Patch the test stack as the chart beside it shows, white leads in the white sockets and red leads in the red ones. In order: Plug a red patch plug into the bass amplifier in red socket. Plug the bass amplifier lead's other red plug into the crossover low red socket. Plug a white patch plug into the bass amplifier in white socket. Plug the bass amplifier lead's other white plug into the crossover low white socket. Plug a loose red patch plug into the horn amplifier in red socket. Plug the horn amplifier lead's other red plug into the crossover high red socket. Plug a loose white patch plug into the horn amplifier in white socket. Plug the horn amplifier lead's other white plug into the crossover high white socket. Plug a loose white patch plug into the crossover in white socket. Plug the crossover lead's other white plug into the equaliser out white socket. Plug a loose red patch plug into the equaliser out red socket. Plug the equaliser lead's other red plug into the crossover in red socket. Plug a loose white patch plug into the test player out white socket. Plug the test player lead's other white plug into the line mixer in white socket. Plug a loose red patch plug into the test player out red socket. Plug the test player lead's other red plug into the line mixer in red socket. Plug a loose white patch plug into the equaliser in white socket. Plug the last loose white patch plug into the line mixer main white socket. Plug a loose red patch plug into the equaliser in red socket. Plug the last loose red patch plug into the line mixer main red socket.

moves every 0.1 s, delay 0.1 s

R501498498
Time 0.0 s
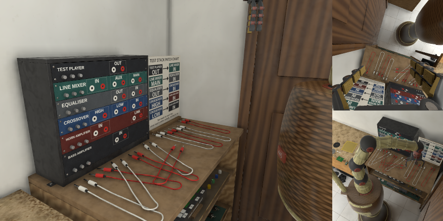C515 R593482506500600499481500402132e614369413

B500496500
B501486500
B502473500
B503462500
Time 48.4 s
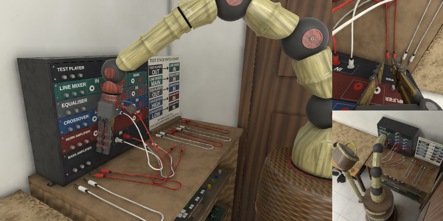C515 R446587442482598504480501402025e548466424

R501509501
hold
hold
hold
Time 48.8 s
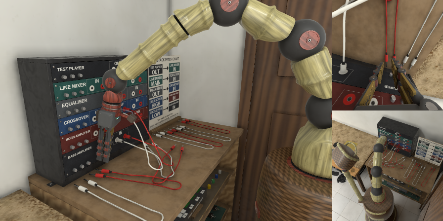C515 R446593442481598504482500402025e546468425

hold
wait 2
R501497501
hold
hold
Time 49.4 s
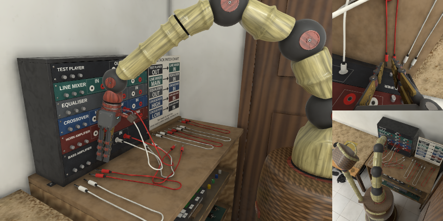C515 R445593442481598503482500402025e546468425

hold
R504508501500501500500
R507517502500502501500
R508525502500502500500
R506525502500502500500
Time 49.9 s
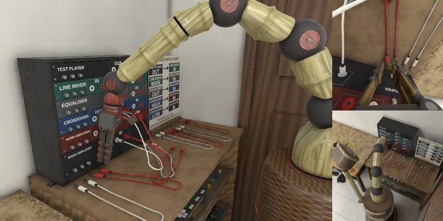C515 R446596442481598504481500402025e546469425

R504523501
R502519501
R501512501
R502508501
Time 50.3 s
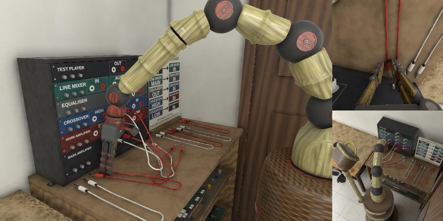C515 R448606443482598504479500402025e543474425

hold
hold
R502501501500500500475
hold
hold
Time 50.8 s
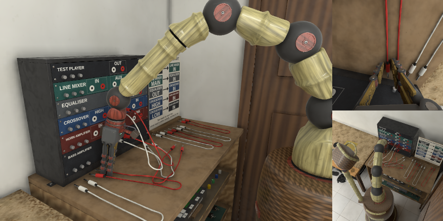C515 R448608443481598504479500402025e542475426

hold
R502501501
hold
hold
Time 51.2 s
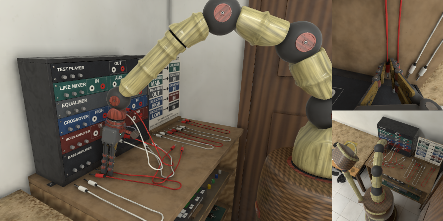C515 R448608443481598504479500402013e542475426

hold
R502498501
R504488500
R507475500500502500500
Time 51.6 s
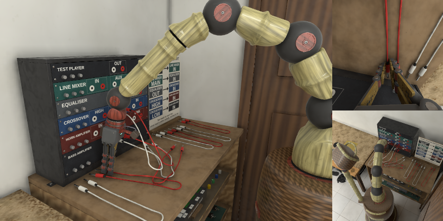C515 R448608443481598504479500402012e542475426

R513456502500509500500
R520444506500515500500
R526440511500519500500
R528443515500519499500
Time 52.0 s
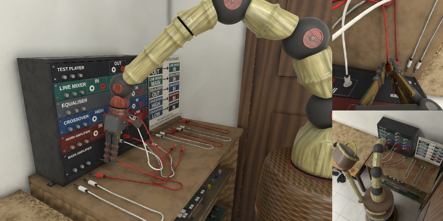C515 R452594443481598506469500405012e550465424

R522453519500516499500
R513464520500511499500
R502480517500506499500
R494490513
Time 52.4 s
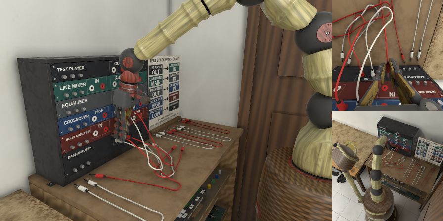C515 R461575450483598510449500414012e562455424

R494497507
R498498503500500500500
hold
R502497500
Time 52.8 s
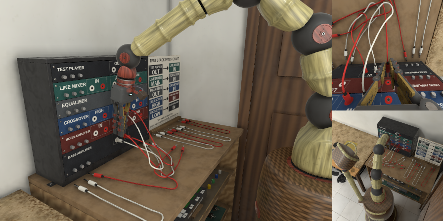C515 R459573453484598510447501415012e561456426

hold
hold
hold
hold
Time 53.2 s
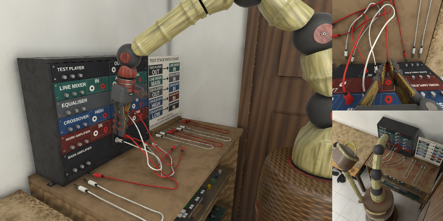C515 R459573453484598510447500415012e561456426

R496497504
R491497507
R488498509
R490499508
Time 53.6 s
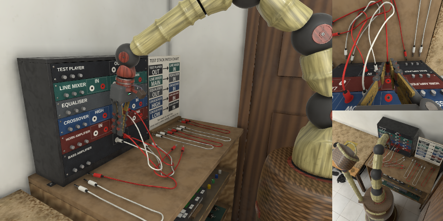C515 R457573454484598510447500415012e559457426

R491498507
R493497506
R496498504
hold
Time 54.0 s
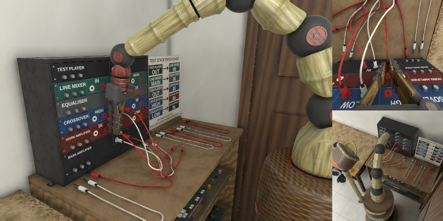C515 R453573457484598510447500415012e556459428

hold
hold
R496498504
R490497507
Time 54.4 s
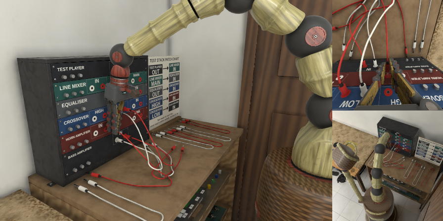C515 R452573457484598510447500415012e556459428

R486497510
R484497511
R484496511
R483495511
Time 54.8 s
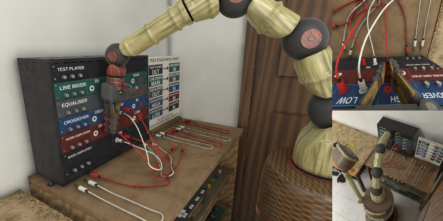C515 R449573460486599509448501415012e552463430

R486495508
hold
R494497504
R497498503
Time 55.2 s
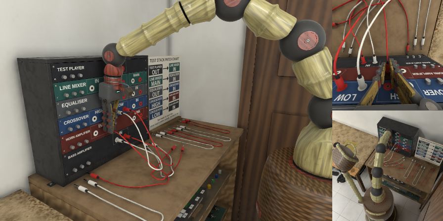C515 R447573460488599509448501415012e549465431

R498498502
hold
hold
R499497501
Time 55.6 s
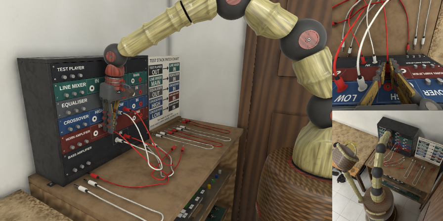C515 R447573460486599509448501415012e550464430

R501497500501501502512
R502497500
hold
hold
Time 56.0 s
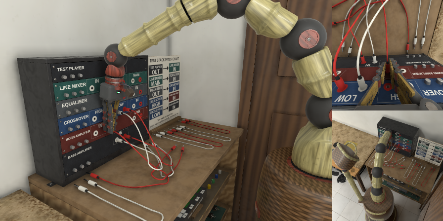C515 R447573460485598510447501415012e551463430

hold
hold
R502498500
R505491498
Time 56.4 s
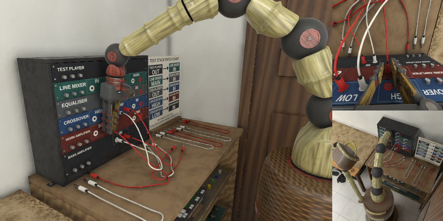C515 R447573460484598510447500415024e552462430

R509484493
R512478480500499500500
R509482467
R494501458500499500500
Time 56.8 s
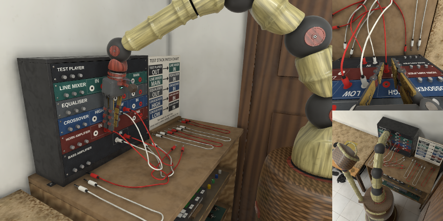C515 R451567455484598510448500415024e556459427

R478523457500498500500
R470542462
R471546469499498500500
R481542479
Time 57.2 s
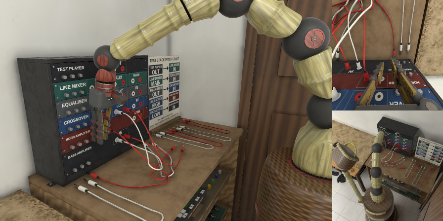C515 R442577439485598510449501414024e550463421

R489535488
R496526495500499502500
R499518498
R501509500
